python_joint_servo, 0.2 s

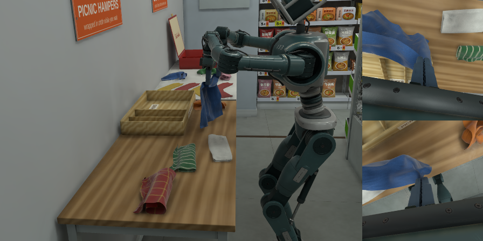R joints 93 39 -76 114 94 -102 89, 405 -126 257, 9 1 -100, -22 -97 -3, 2. L joints 97 21 -82 97 92 -99 -111, 449 39 256, 10 0 -99, 12 99 2, 2. Torso joints 416. Base. Camera 318 1829 706, 14 -93 -34, -99 -13 -4
right.servo_j([1.632, 0.673, -1.326, 1.997, 1.648, -1.777, 1.555])
right.gripper.move(0.002)
left.servo_j([1.690, 0.366, -1.426, 1.696, 1.605, -1.723, -1.931])
left.gripper.move(0.002)
torso.move(0.416)
base.move(0.000, 0.000, 0.000)

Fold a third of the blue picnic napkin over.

right.servo_j([1.701, 0.718, -1.344, 1.980, 1.685, -1.776, 1.370])
right.gripper.move(0.000)
left.servo_j([1.728, 0.350, -1.399, 1.741, 1.640, -1.750, -1.794])
left.gripper.move(0.000)
torso.move(0.418)
